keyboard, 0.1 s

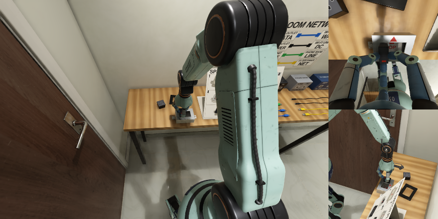R 99 639 469, 0 100 0, 89 0 -45, 21, tips 0 -17 146, 18 10 146, -15 10 146. Base. Camera 712, 0 79 61, 100 0 0

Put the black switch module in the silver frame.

> f2 x15
